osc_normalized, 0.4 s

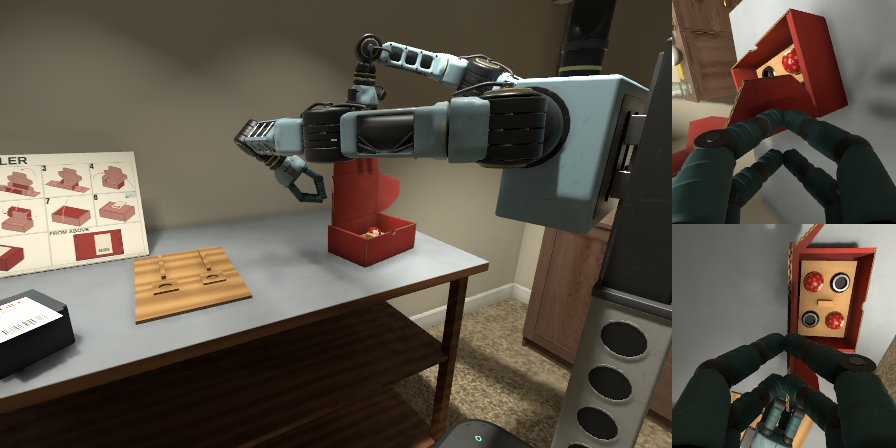R 558 3 323, 10 0 -100, -100 0 -10, 0, tips 19 -6 131, 19 7 131, -19 5 131, -19 -7 131. L 559 151 174, -34 -66 -67, 29 60 -74, 0, tips 18 6 132, 19 -7 132, -19 -8 132, -19 6 132. Base. Camera -123 757 385, 68 -67 -30, -70 -72 2

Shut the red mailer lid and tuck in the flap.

[0.001, 0.002, -0.001, 0.000, 0.000, 0.000, 1.00, 0.000, 0.000, 0.000, 0.000, 0.008, 0.002, 0.000, 0.008, 0.003, 0.000, -0.006, 0.002, 0.005, 0.002, 0.002, -0.002, 0.002, -0.003, 1.00, 0.000, -0.008, -0.005, 0.000, 0.021, -0.009, 0.000, 0.013, -0.016, 0.000, -0.017, -0.007, 0.000, 0.000, 0.000]
